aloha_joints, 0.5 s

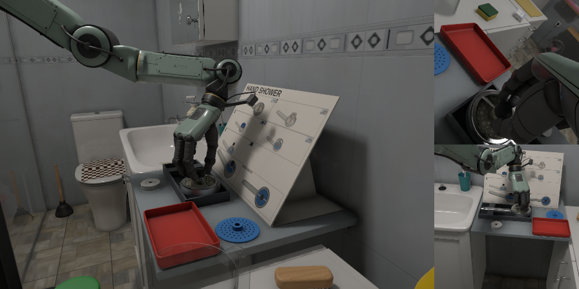R joints -11 46 37 -25 -111 136, 663 15 73, 0 0 -100, -62 -78 0, 31, tips 19 31 148, 31 81 150, 8 81 149, -13 48 80. Torso joints 757. Base. Camera 826 -662 342, -16 95 -28, 99 16 -2
[-0.191, 0.811, 0.643, -0.439, -1.939, 2.374, 0.27, 0.019, 0.031, 0.148, 0.031, 0.081, 0.150, 0.008, 0.081, 0.149, -0.013, 0.048, 0.080, 0.757, 0.000, 0.000, 0.000]

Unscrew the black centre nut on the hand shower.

[-0.193, 0.806, 0.654, -0.442, -1.941, 2.363, 0.19, 0.019, 0.034, 0.148, 0.031, 0.076, 0.149, 0.008, 0.077, 0.149, -0.013, 0.048, 0.080, 0.757, 0.000, 0.000, 0.000]
